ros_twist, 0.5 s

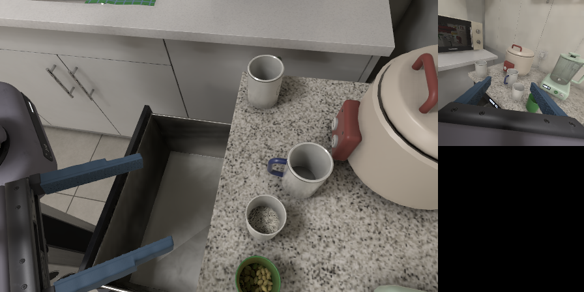R 285 -275 1064, 94 -14 -30, -13 -99 3, 111. Camera 329 -421 1386, 20 43 -88, 83 -55 -8

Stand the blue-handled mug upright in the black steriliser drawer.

twist: {linear: {x: 0.158, y: -0.017, z: -0.055}, angular: {x: 0.24, y: 0.46, z: -0.37}}
gripper: {position: 0.046}
